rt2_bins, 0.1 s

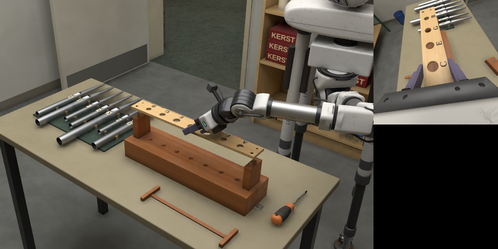R 589 -358 192, -16 -76 -63, -98 21 0, 58. Base. Camera 1710 153 933, -78 -37 -51, -44 90 1

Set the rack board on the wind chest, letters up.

0 127 128 123 128 128 128 141 128 128 128
